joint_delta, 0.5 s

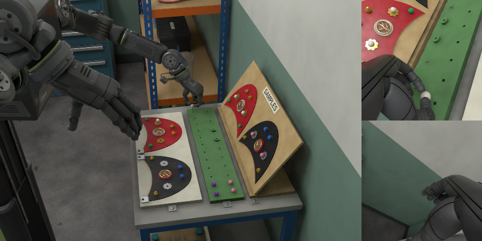R joints 37 122 -8 118 116 -70 20, 365 -388 546, 0 0 -100, 100 0 0, 81, tips 13 -10 103, 18 89 104, 3 90 105, -11 90 102, -24 88 86. L joints 13 60 -36 80 81 -32 -28, 480 404 31, 0 0 -100, -91 41 0, 4, tips 15 -26 91, 16 -47 92, 6 -37 58, -8 -35 52, -18 -34 47. Torso joints 904. Base. Camera 517 -871 923, -5 80 -60, 100 5 -2

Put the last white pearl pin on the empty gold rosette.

R499500500500500500500500 L369524529755153491887496t500497499i500502499m500500501r500500500l501500500 B500500500
